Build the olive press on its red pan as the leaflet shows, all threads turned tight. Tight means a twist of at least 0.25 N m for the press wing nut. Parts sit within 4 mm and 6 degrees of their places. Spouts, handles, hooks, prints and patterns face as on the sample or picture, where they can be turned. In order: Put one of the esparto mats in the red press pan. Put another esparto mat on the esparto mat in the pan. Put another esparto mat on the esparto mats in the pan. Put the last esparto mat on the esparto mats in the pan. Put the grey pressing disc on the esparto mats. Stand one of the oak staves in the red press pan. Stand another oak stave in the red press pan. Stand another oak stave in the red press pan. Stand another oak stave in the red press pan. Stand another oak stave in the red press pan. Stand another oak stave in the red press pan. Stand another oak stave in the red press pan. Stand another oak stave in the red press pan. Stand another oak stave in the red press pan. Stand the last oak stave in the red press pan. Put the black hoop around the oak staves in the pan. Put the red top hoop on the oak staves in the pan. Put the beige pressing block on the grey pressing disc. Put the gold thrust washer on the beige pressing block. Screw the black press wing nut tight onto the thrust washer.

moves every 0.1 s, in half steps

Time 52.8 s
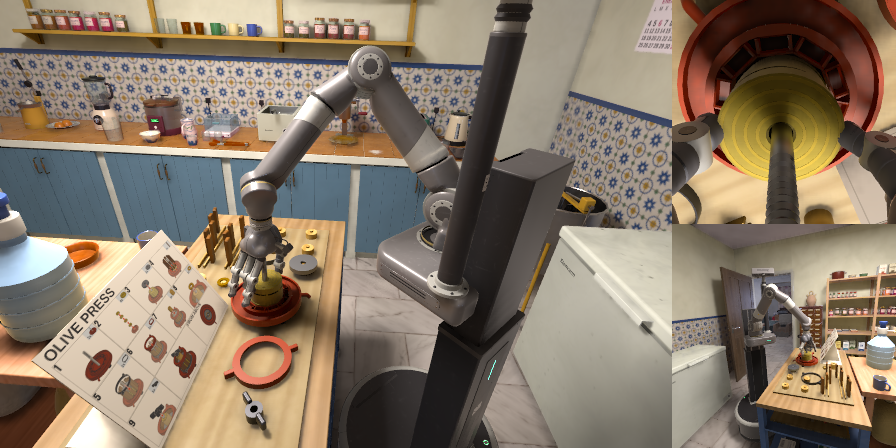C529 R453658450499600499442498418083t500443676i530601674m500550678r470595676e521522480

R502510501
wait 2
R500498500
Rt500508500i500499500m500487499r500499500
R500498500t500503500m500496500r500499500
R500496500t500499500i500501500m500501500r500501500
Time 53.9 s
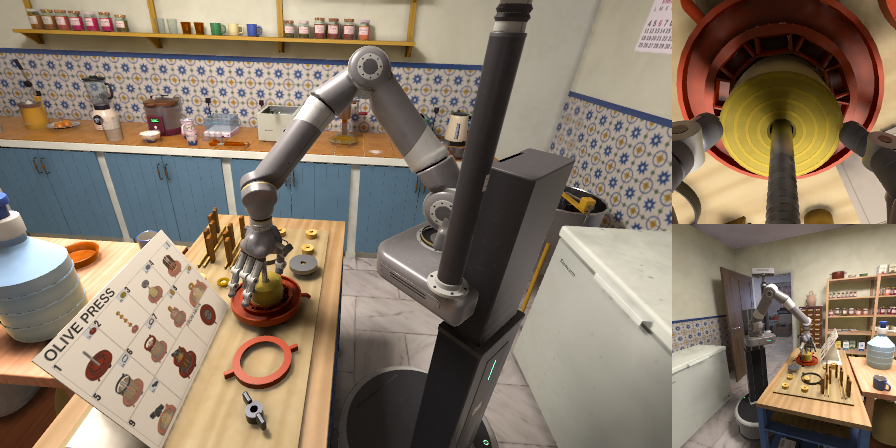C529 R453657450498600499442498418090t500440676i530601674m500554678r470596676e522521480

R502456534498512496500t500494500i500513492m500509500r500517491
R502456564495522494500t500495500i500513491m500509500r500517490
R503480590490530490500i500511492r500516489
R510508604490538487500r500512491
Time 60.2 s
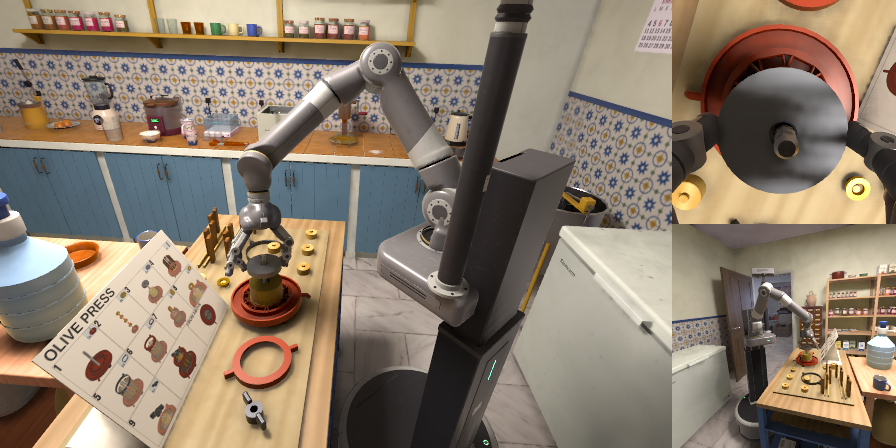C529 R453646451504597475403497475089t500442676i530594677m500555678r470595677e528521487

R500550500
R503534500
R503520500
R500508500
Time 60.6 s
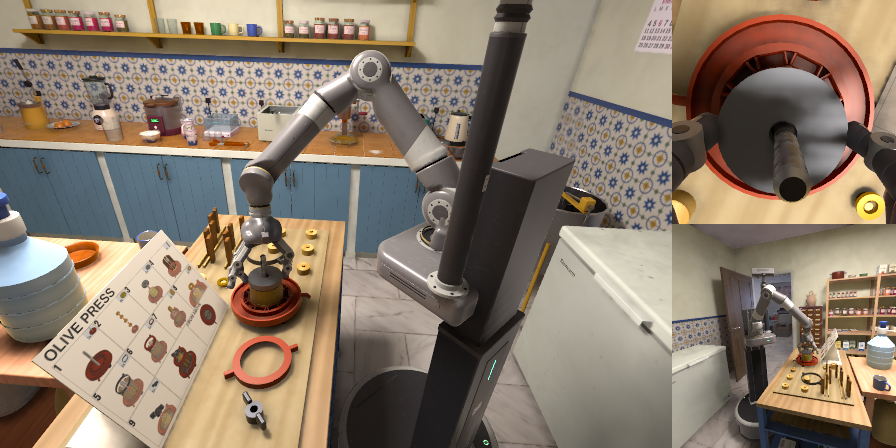C529 R453655451504597475403497475089t500442676i530594677m500555678r470595677e523525489

hold
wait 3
Rt500508500m500487499
Rt500501500m500499500
Rt500499500m500501500
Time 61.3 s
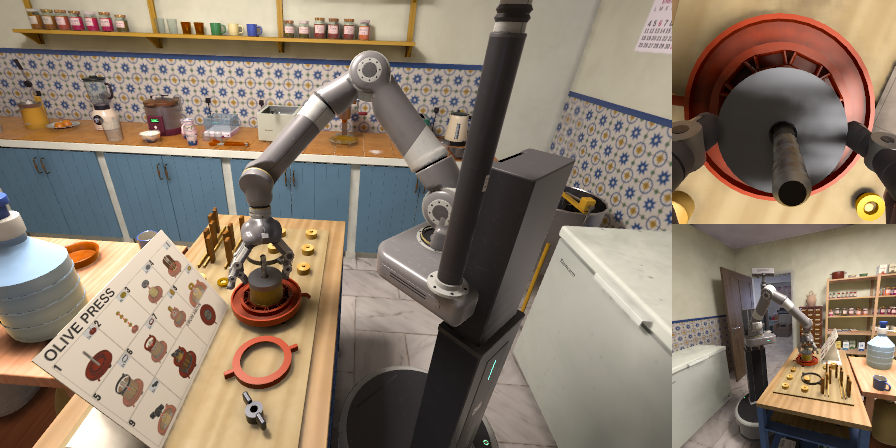C529 R453656451504597475403497475091t500441676i530594677m500555678r470595677e523525489

R500494500t500499500m500501500
R500480500
R496466505502500501500
R480454520506502502500
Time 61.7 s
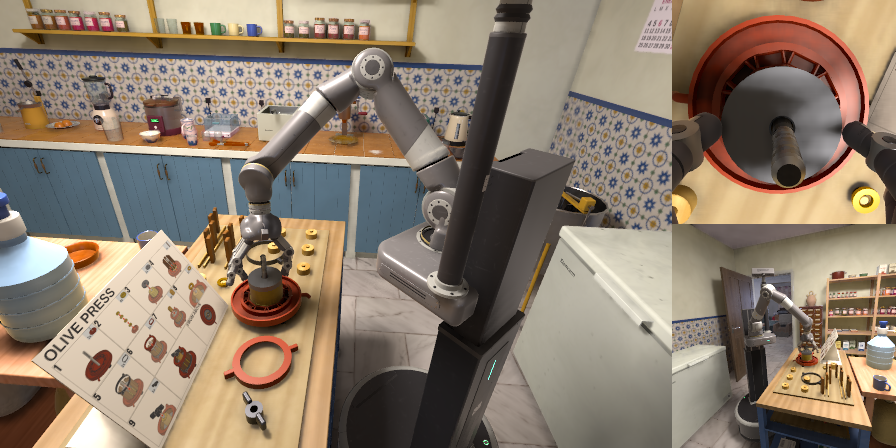C529 R453651451503597475403497475093t500440676i530594677m500556678r470595677e525523488

R457450538515504504500t500491500i500530480m500496500r500530480
R438462554521506505500t500498500m500488500
R426478562522508507500m500488500
R423490567524508508500m500488500
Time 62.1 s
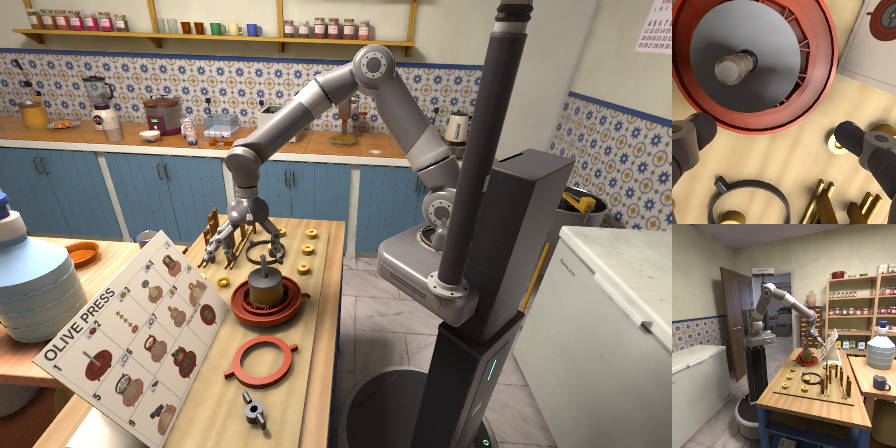C529 R440643463498599489402496479088t500436676i530622659m500548678r470622659e524521483

R422496569527508507500t500501500m500488500
R422500569527508507500t500504500m500488500
R422500569527508507500t500509500m500488500
R422500569527506507500t500513500m500488500
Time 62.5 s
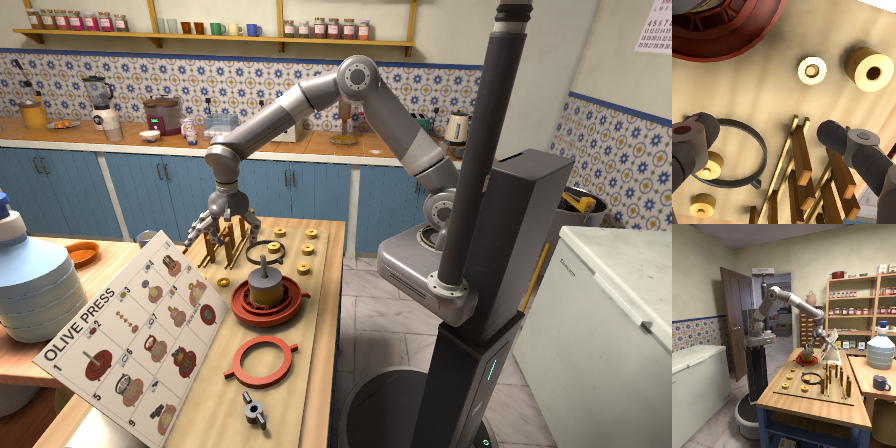C529 R422642479494599508401495484071t500439676i530624657m500534678r470624657e514527478

R423502567527506507500t500513500m500488500e452542484
R423504567528506506500t500511500m500495500
R422508569528506506500t500512500m500495500
R426518562525506506500t500512500
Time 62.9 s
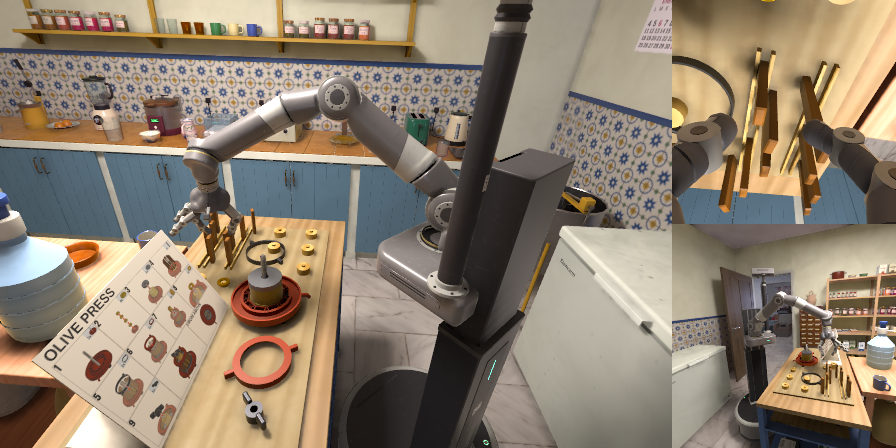C529 R405643494491596528401494488048t500453676i530624657m500525678r470624657e503539474

R437526555524506505500t500512500
R458532536516502505500t500512500
R480532517508500503500t500513500
R495520506t500513500
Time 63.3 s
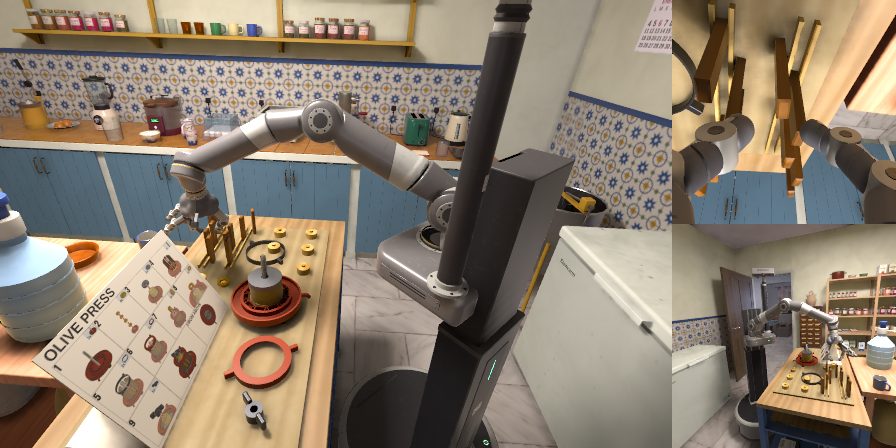C529 R396648503490592538401493490034t500465676i530624657m500523678r470624657e495550472

Rt500503499i500499501m500494498r500499501
Rt500503500i500501500m500499500r500501500
Rt500504499i500500501m500496499r500500501
R500502500t500504500i500501500m500503501r500501500
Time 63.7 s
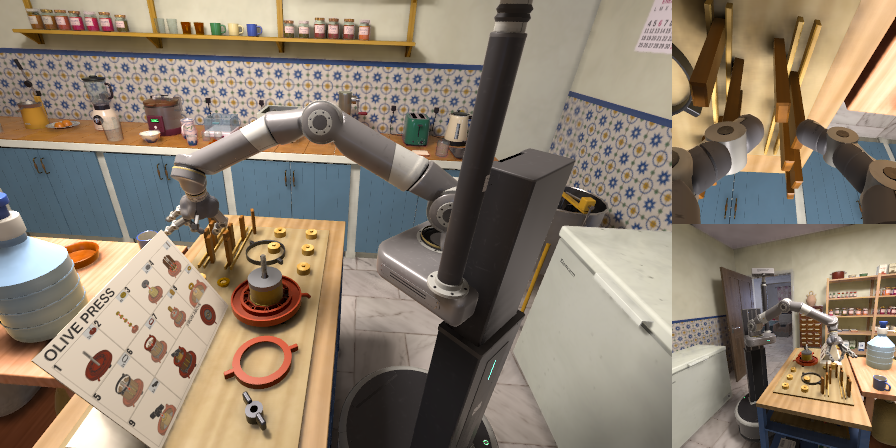C529 R395650503489592539401493490023t500473676i530625656m500520678r470625656e494550471

R500514500t500503499i500498501m500497499r500498502
R500528500t500503500i500499500m500497500r500499500
R501534498t500504500i500501499
R501532498m500497501
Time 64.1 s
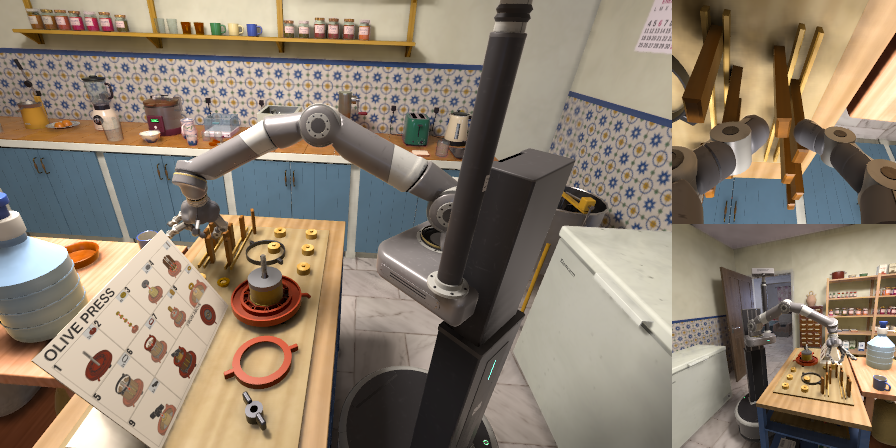C529 R395655503490592539401493490017t500477676i530624657m500517677r470622660e493552472

R501520498t500504501m500497501r500503497
Rt500504500m500496500
Rt500505500m500495500
Rt500505500m500495500
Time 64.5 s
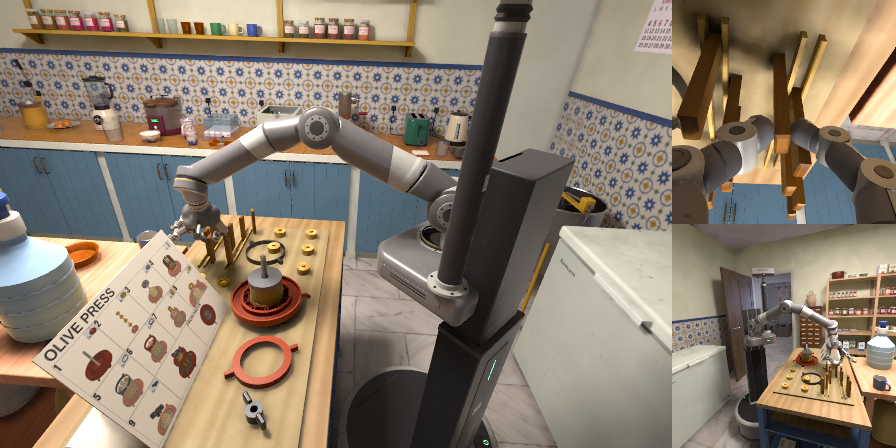C529 R395657503489592539401493490010t500481676i530625656m500514678r470620661e493554472

Rt500503499i500499501m500495498
Rt500508497i500494505m500487494r500501499
R502496501t500513494i500493506m500479489r500497502
R502484501t500515493i500493506m500478489r500494505
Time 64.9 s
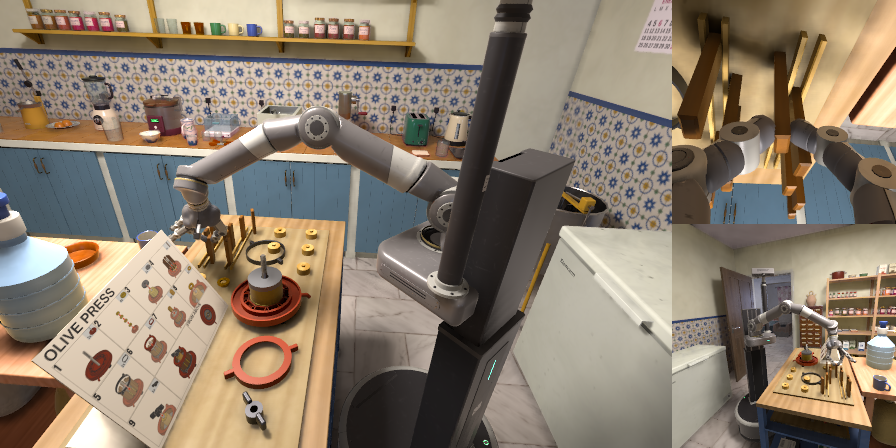C529 R395657503489592539401493490006t500482676i530621660m500512678r470618663e493553472

R500466500t500515493i500492506m500477489r500494505
R501442498t500515494i500492506r500496503
R504420495i500492506r500496503
R512408487500496500500i500492505
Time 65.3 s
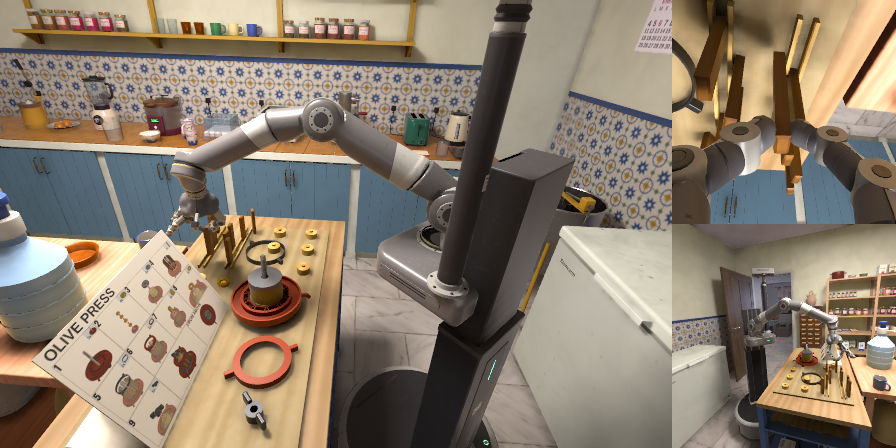C529 R396645502489592539401492490006t500483675i530612667m500512678r470611668e496547471

R522408474501492498500i500492505
R534420458501486498500i500492505r500498501e546432492
R546436442500482500500i500492505
R556456432500478500500
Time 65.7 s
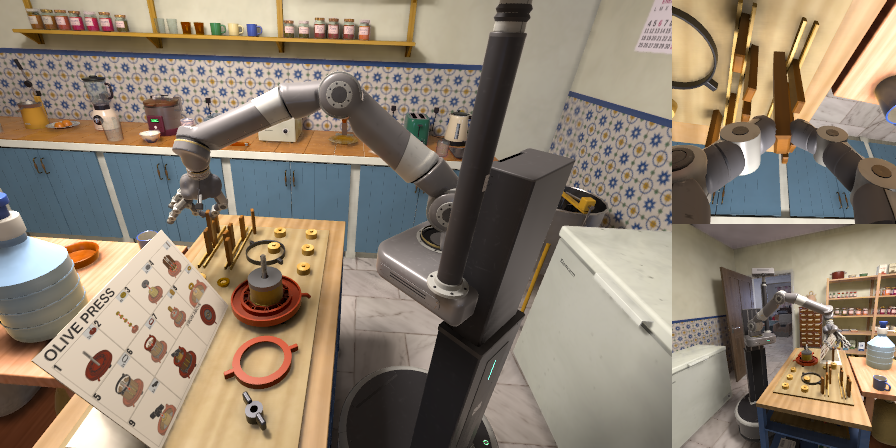C529 R403627493485591538402492480006t500483675i530603673m500512678r470607671e507531468

R560472425498476499500i500497501r500497501
R563486422500474497500i500499500r500496502
R563494422500474497500i500499500r500495503
R562496419498474499500i500497501r500494503
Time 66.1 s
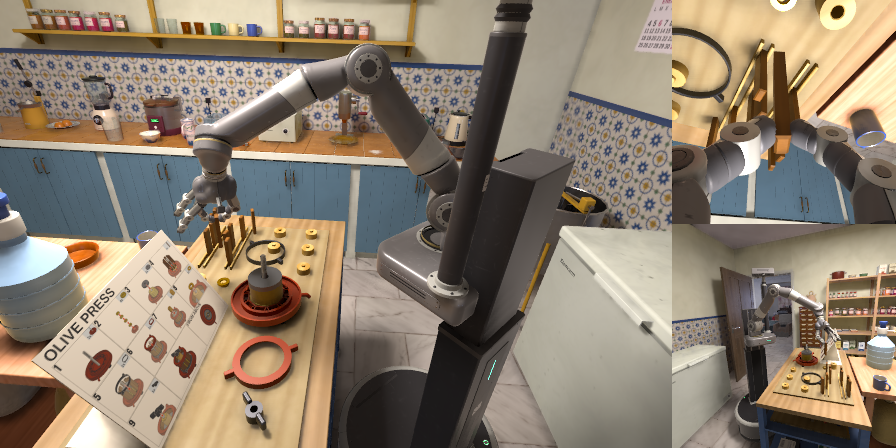C529 R416623476478591534408493460006t500483675i530599675m500512678r470604672e520518464

R562496419498474499500
R563496422498474499500i500496501
R563496422498476499500r500497501
R564496420500476497500r500496501
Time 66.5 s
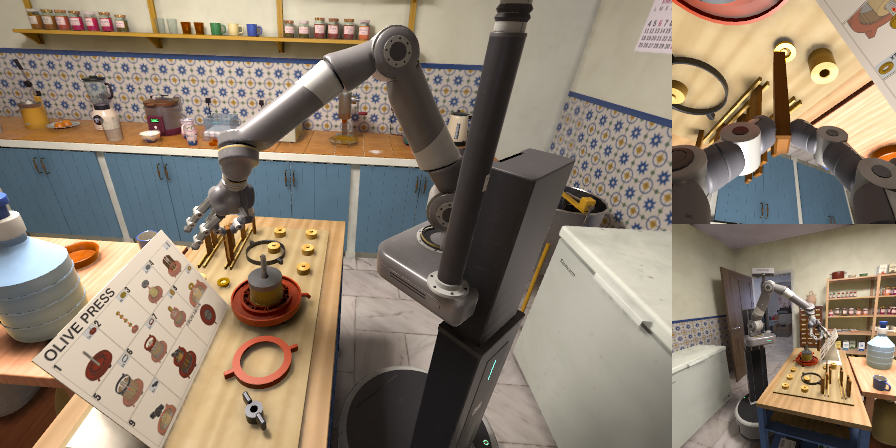C529 R430622458471591529418492443006t500483675i530594676m500512678r470598675e533509459

R563498422500474497500
R558502426498476499500
R552508434498478499500
R536514455500484500500
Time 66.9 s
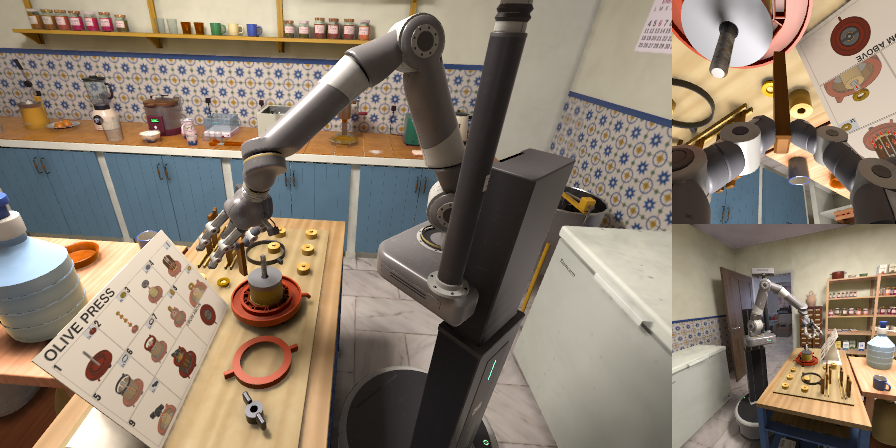C529 R443623441467592523431493428006t500483675i530594676m500512678r470595676e542504454

R519516477500492500500
R507510490
hold
R500500500498500499500
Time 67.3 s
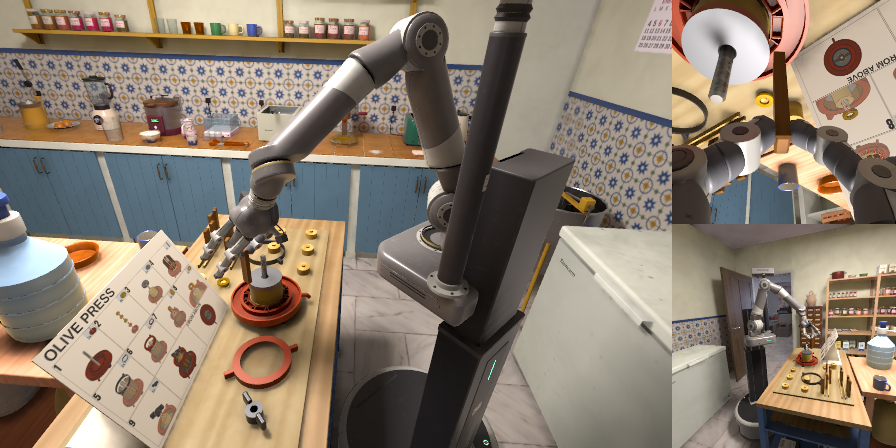C529 R445625438466591522433493426006t500483675i530594676m500512678r470595676e543504453

hold
hold
R498514499503500502500
R500530497505502504500
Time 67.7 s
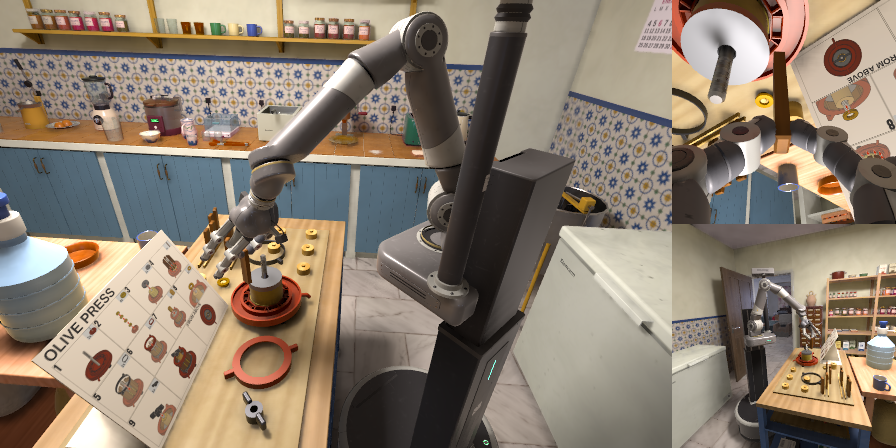C529 R445626438465591522433493426006t500483675i530594676m500512678r470595676e542504453

R500550497503502502500
R500562500
R502558501
R501546498
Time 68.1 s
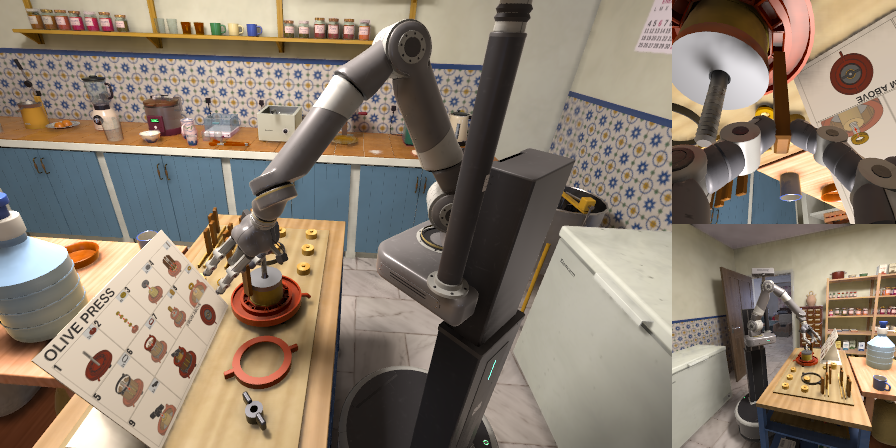C529 R445639438465591524433493426006t500483675i530594676m500512678r470595676e534508452

R503534500
R503528500
R500522503
R499516502
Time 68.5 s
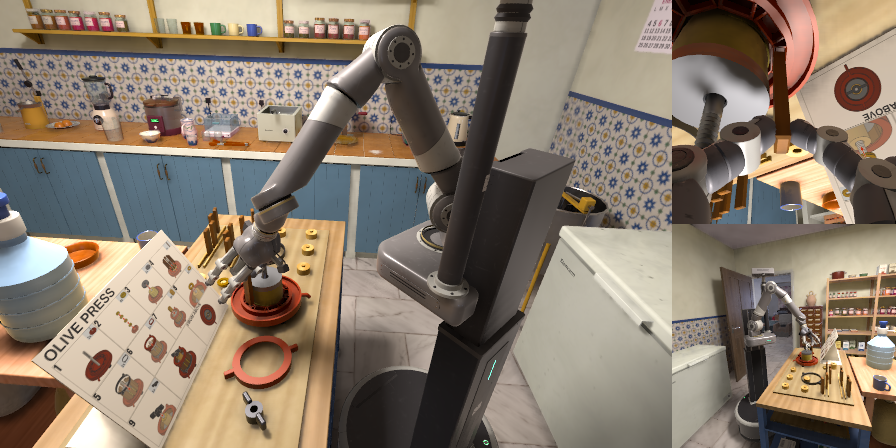C529 R445645438465591524433493426006t500483675i530594676m500512678r470595676e530510452

R500516500
R501516498e488508503
R500514500e488508503
R500514500e490508500
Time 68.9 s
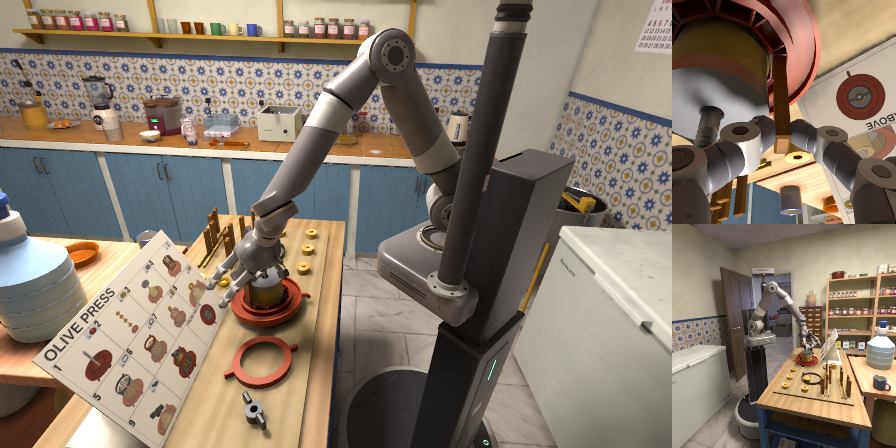C529 R445649438465591524433493426006t500483675i530594676m500512678r470595676e527512452

hold
R500502500
hold
hold
R500498500t500511496m500483493
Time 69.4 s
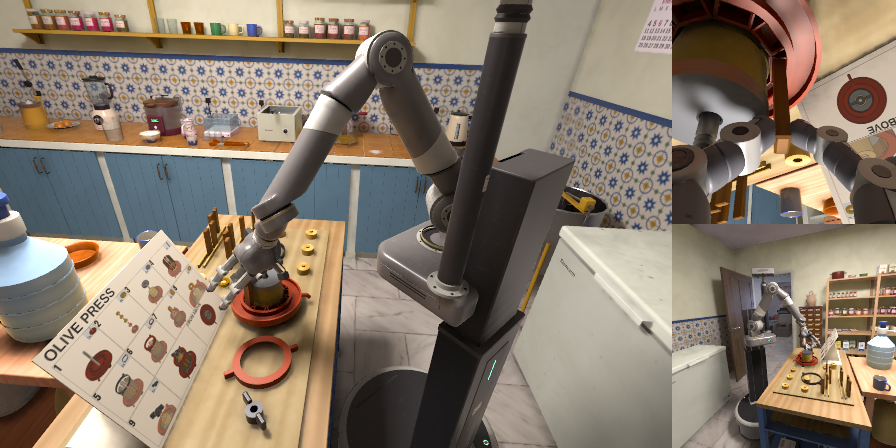C529 R445650438465591524433493426006t500483675i530594676m500512678r470595676e526513452

Rt500504499m500494498
R502496501t500499500m500501500
R502494501t500498500m500502500
R500482500t500497500m500503500
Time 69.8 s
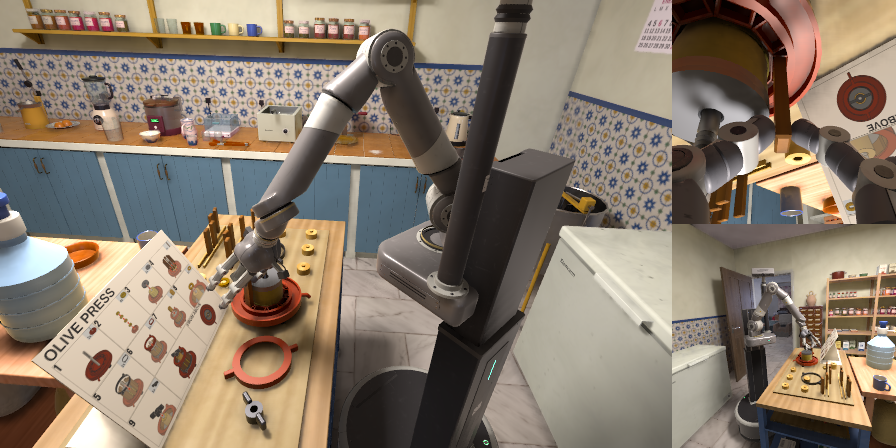C529 R445649438465591524433493426010t500481676i530594676m500515678r470595676e527512452

R500464500t500496499m500503499
R497436508500502500500t500495500i500514493m500505500r500513493
R492416521500506500500t500497500i500517491r500520489
R483420547500512500500t500497500i500521488m500505500
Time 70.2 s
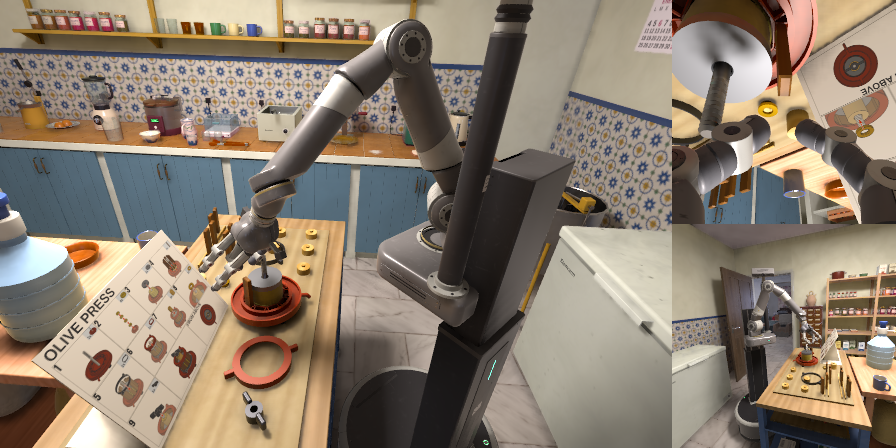C529 R444634441465590525431493428019t500477676i530607670m500519678r470609668e535508453

R472438571500520500500i500515490m500503500r500517489
R462470589498526499500t500499500i500512491r500511492
R460498597500526497500i500509493r500509493
R457518598501526498500i500506495
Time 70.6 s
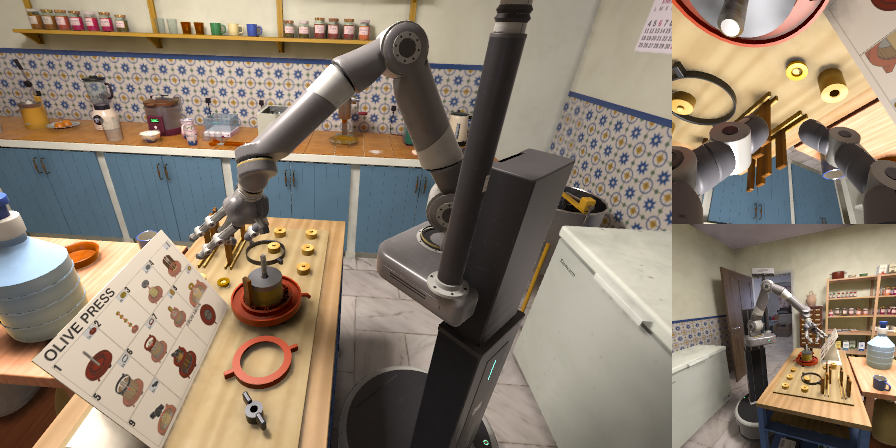C529 R436629461471591530418493443022t500476676i530623659m500522678r470623659e535508458

R456524597500528500500
R450528595499528502500i500501499r500501499
R443528590502528501500
R437528585502526501500
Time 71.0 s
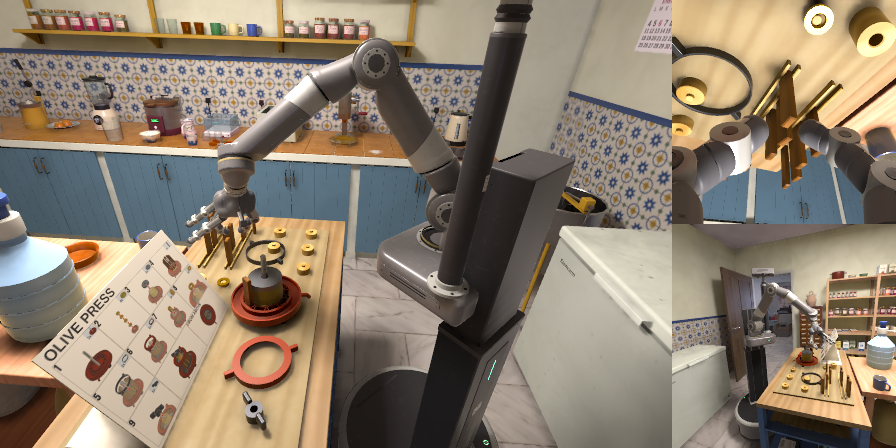C529 R424635482479591535408494462022t500476676i530625657m500522678r470624658e523516465

R432528582500526500500
R429526579499526502500r500502498
R424526573500526503500
R422526565502526501500
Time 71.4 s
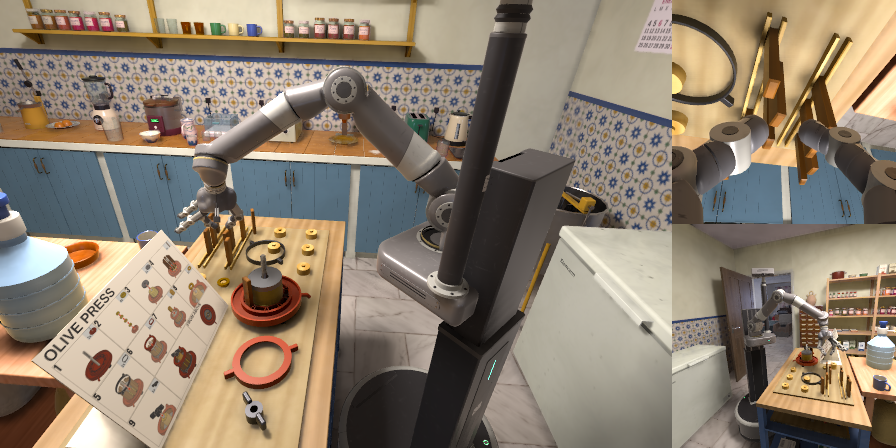C529 R408641499487592538402494482022t500476676i530625657m500522678r470623659e508531471

R423526560502524501500
R428524554500520503500
R437522548500518503500
R447522541500516503500
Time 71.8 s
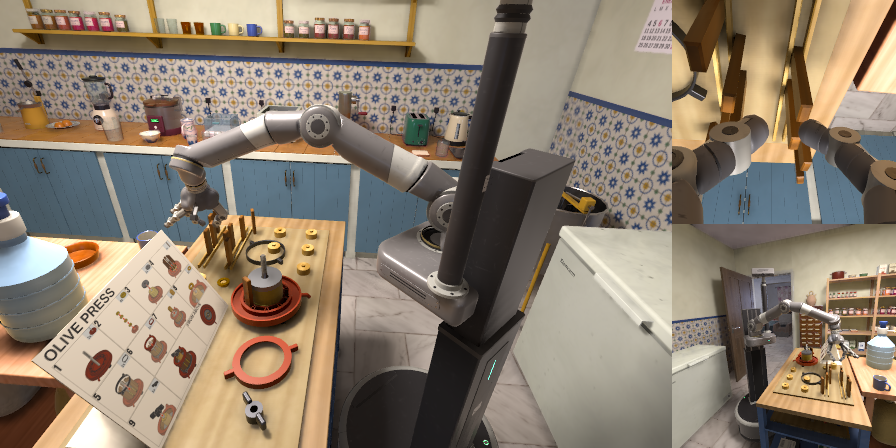C529 R394647511494592539400494498022t500476676i530625657m500522678r470623659e494553472

R461522529502510501500
R477518518502506501500
R488508509
R496502502
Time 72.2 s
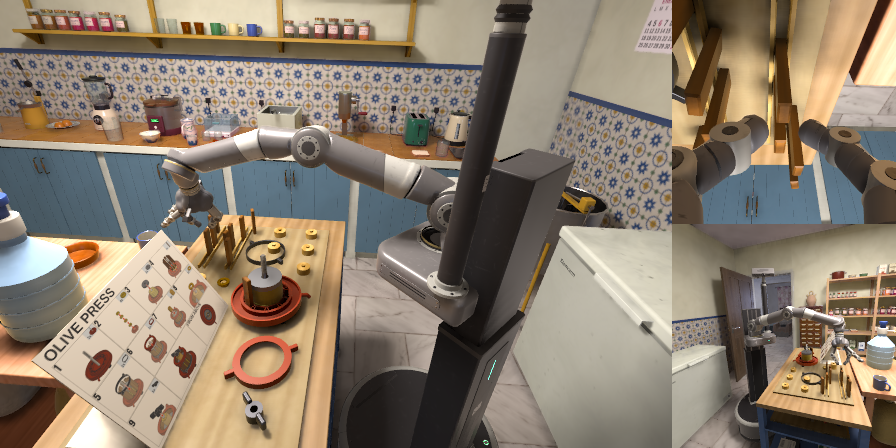C529 R389650514495592540400493503022t500476676i530625657m500522678r470623659e488566472

hold
hold
R500514500
R500528500t500504500m500496500r500502498
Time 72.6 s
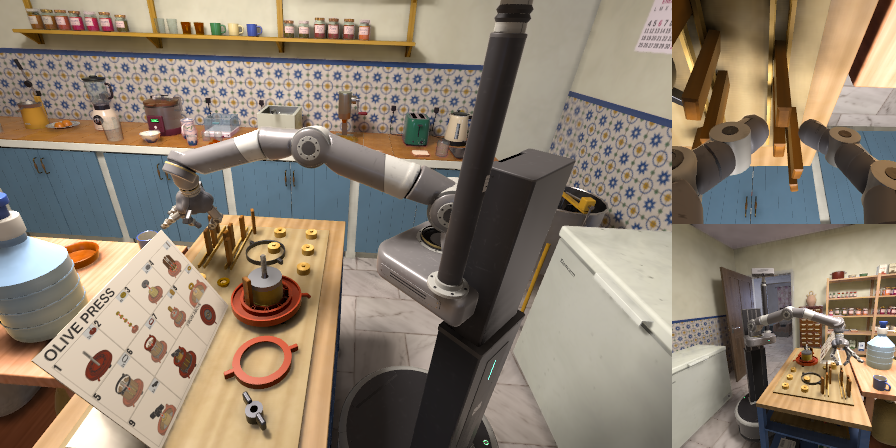C529 R389652514495592540400493502022t500476676i530625657m500522678r470623659e488566472

R500534500m500495500
R500532500t500504500
R500518500t500504500m500495500
R500504500t500504500m500495500
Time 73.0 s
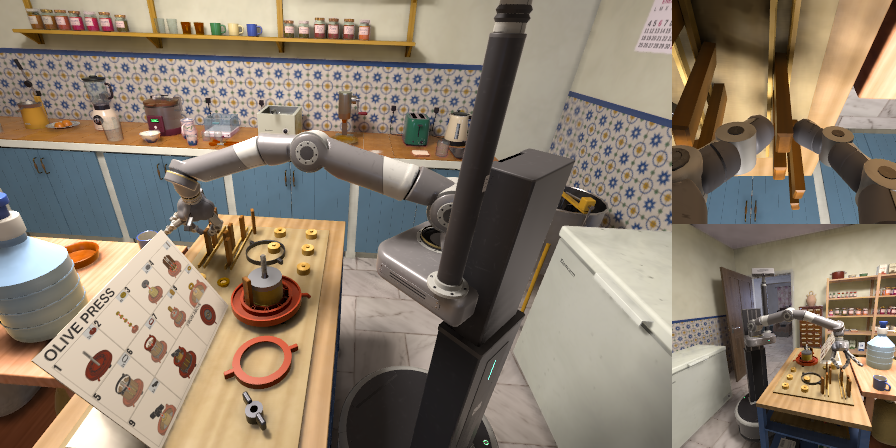C529 R389657514495592540400493502012t500481676i530625657m500516678r470622659e487569472

Rt500504500m500495500
Rt500504500m500495500
Rt500504498i500498502m500492497r500501499
Rt500509496i500493506m500484493r500498502
R500498500t500514493m500477488r500494505
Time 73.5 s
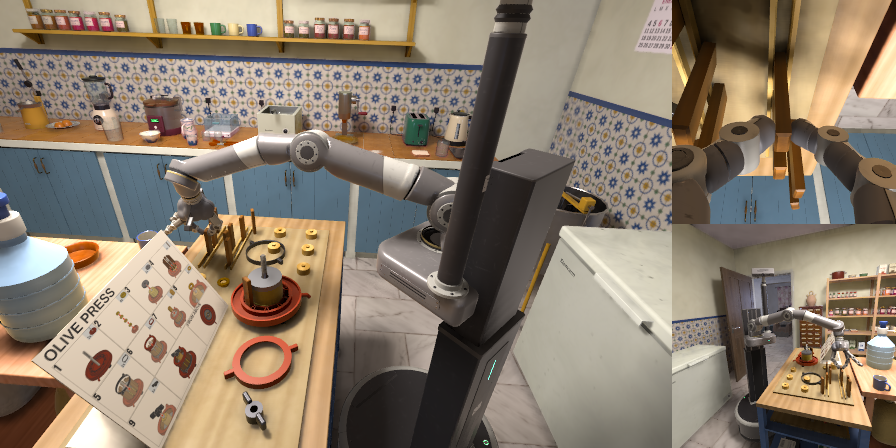C529 R389657514495592540400493502007t500483676i530623659m500513678r470621660e487569472

R500484500i500492506r500492506
R504466498t500515494i500492506m500478489r500491506
R516446482i500492506r500494504e519446501
R529436461500496500500i500492505r500498501
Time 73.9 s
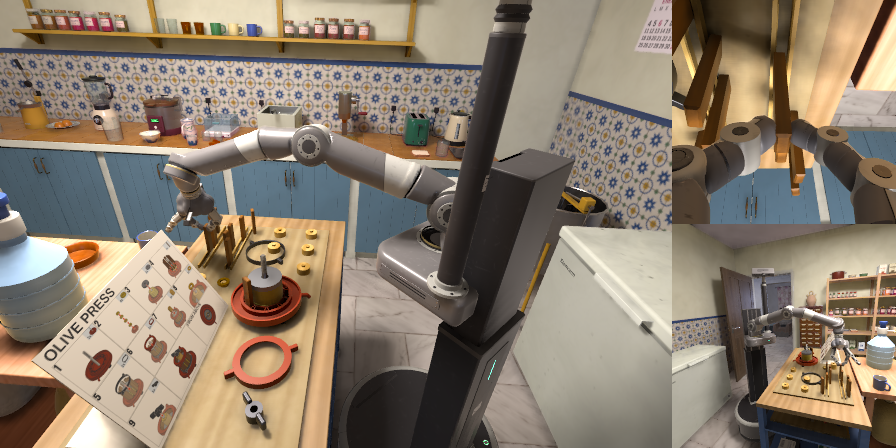C529 R390651513494592540400493502006t500483675i530613666m500513678r470607671e489563472

R543440442500494500500i500492505
R554452430500494500500i500492505r500503498
R557462423500494500500i500492505
R559468420500492497500i500492504
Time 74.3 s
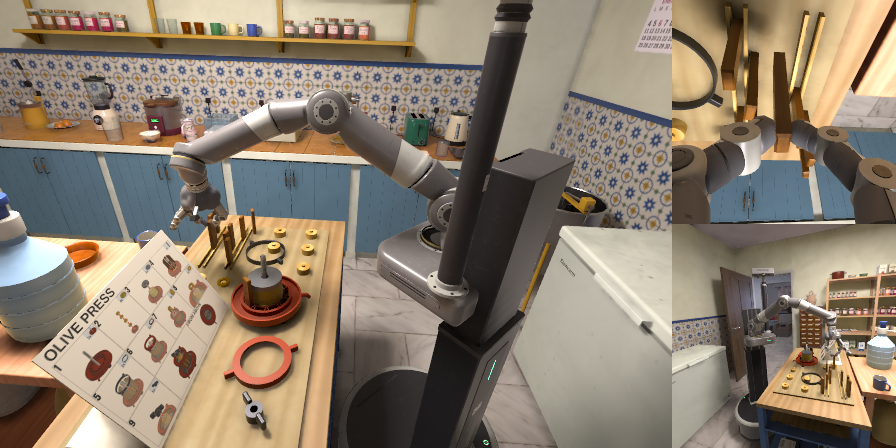C529 R399640500492591540400492498006t500484675i530605672m500513678r470603673e499541468

R561470418500492497500
R559472420498492499500
R561472421498494499500i500496502
R559472420500494497500
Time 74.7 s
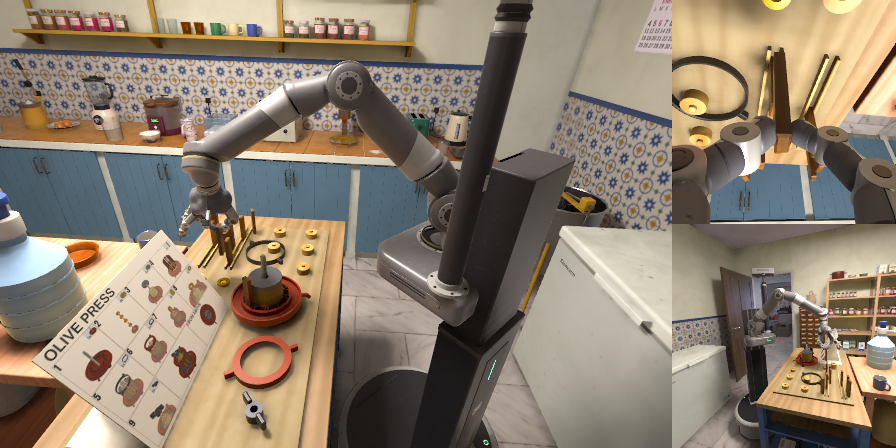C529 R414633480489591539401492491006t500484675i530597675m500513678r470604673e510526461

R559472417500492497500
R558474418500492497500e545460479
R559474420498494499500
R558476421498494499500
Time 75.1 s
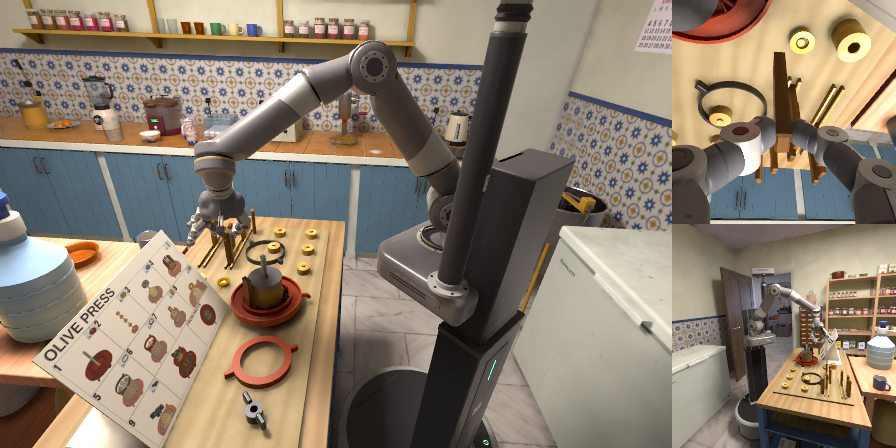C529 R428627462487591538401492485006t500484675i530595677m500513678r470604673e521516456

R557478423500492497500
R551486431500494497500
R536498452498496499500
R520508473
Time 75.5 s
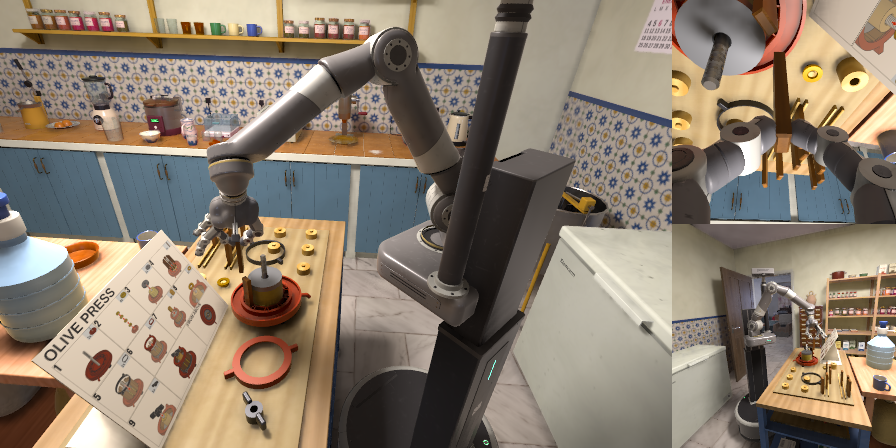C529 R438624447485591538402493480006t500484675i530595677m500513678r470604673e529511451

R508508489
hold
R500500500
hold
R500502500
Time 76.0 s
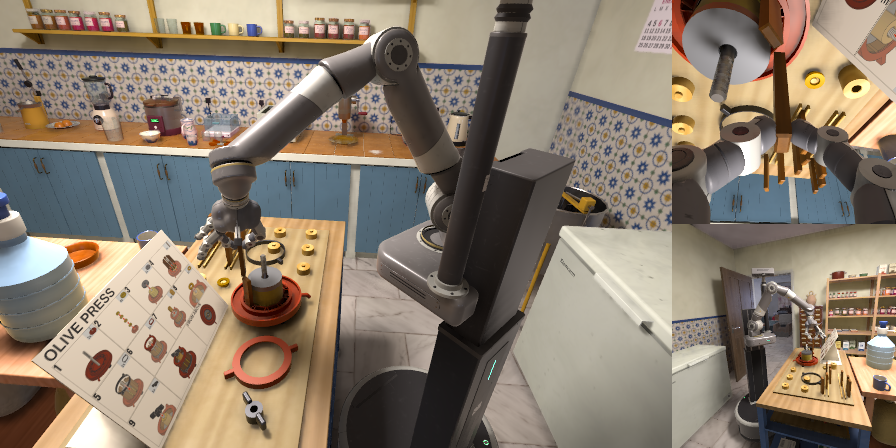C529 R440625445486592537402493480006t500484675i530595677m500513678r470604673e529511450

R499514502
R497530500
R497550500
R500562500
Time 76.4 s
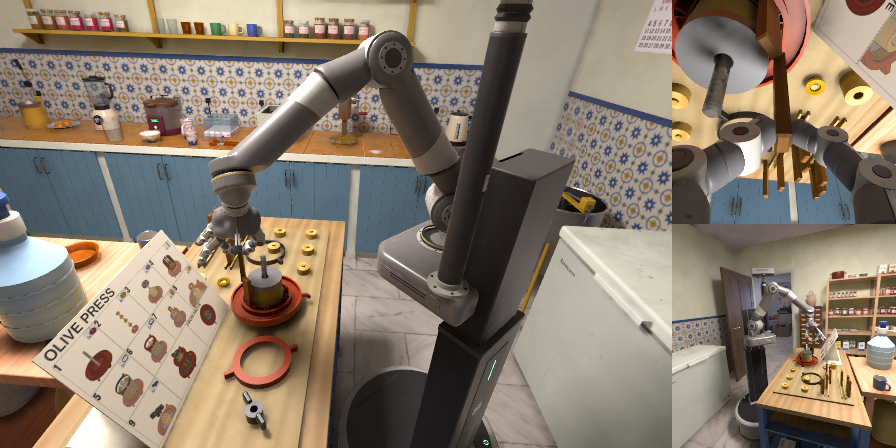C529 R439630445486592537402493480006t500484675i530595677m500513678r470604673e525513450

R502558501
R503546500
R501534498
R500526500502500501500
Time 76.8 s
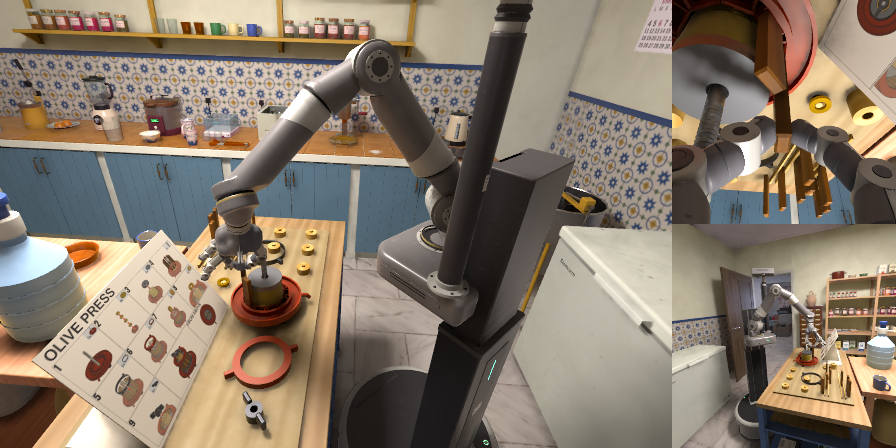C529 R439642445486592537402493480006t500484675i530595677m500513678r470604673e520517450

R500520500
R500518500
R502516501
R502516501
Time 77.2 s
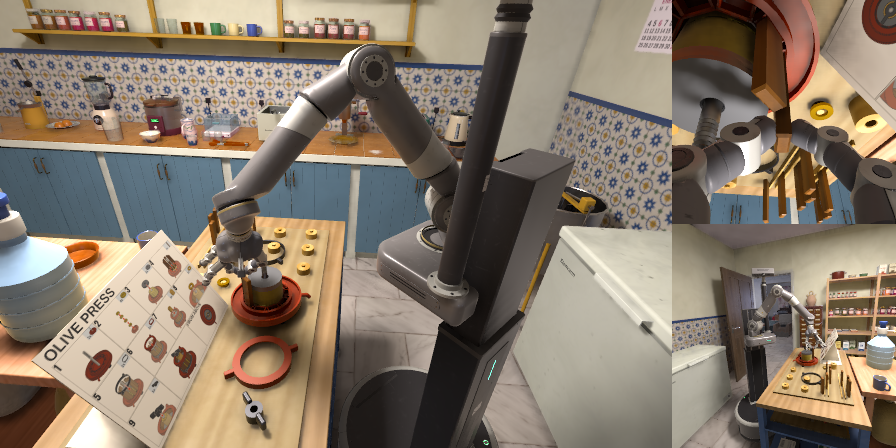C529 R439647445486591538402493480006t500484675i530595677m500513678r470605673e517519449

R500516500
R500514500
R500508500
hold
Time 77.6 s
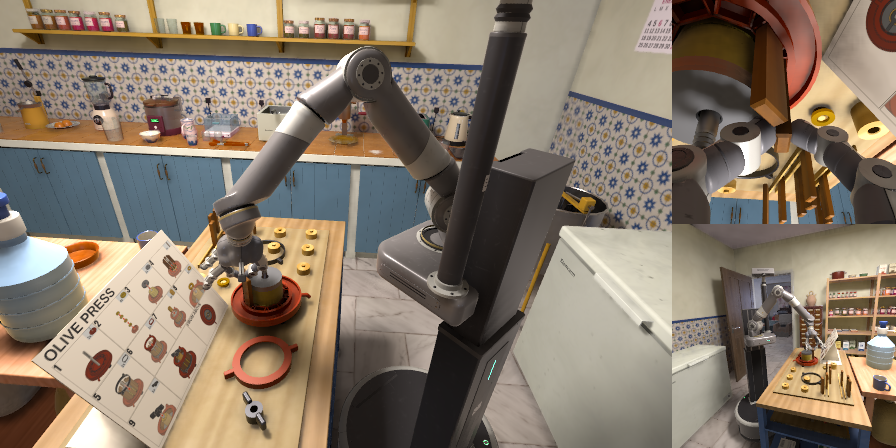C529 R439650445486591538402493480006t500484675i530595677m500513678r470605672e516520449

hold
R502498501t500511496m500483493r500502498
R500496500t500504499m500494498r500501499
Rt500499500m500501500r500501500
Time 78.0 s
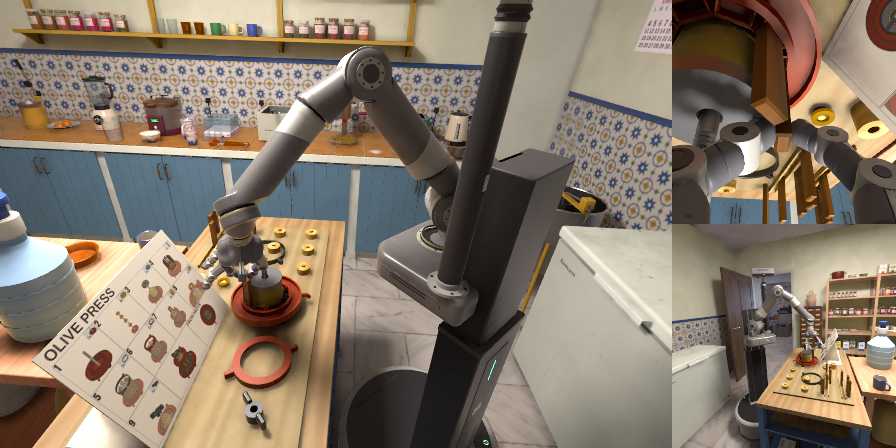C529 R439650445485591538402493480007t500483676i530595677m500513678r470602674e516520449

R500496500t500498500m500502500
R502484501t500497499m500503499
R502466501t500496499m500503499
R498442506i500502499m500504500
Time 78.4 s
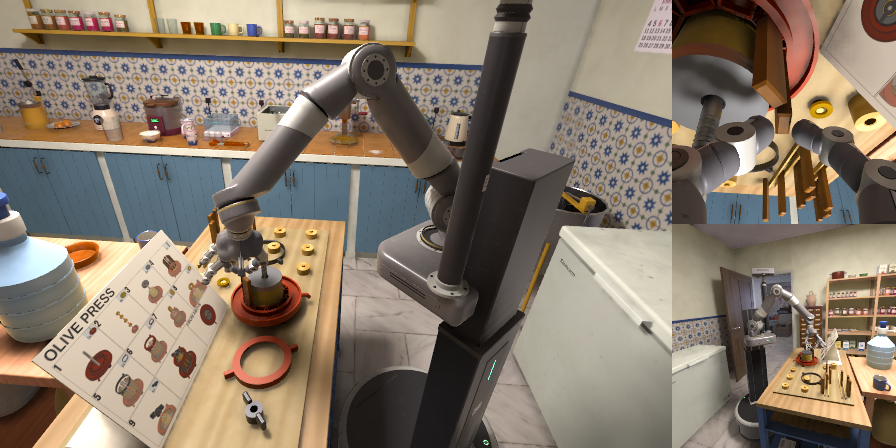C529 R439646445485591538402493480012t500480675i530595677m500516677r470604672e518518449

R492424514t500498500i500512493r500509494
R481422533500502500500t500499501i500518490m500503501r500514490
R469430552500504500500t500498501i500520488m500503500r500515489
R458456571500506500500t500498501i500518488m500503500r500510492
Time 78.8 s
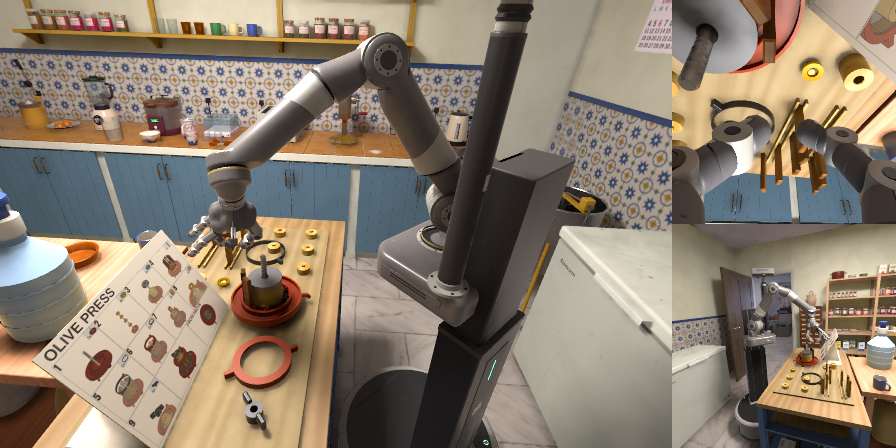C529 R434628454486591538402492481019t500478675i530613666m500520678r470618663e525513452

R451482580500508500500i500513490r500508494
R449504586500508500500
R447514588500508500500t500499500i500503497r500504497
R449520586500508503500i500504497
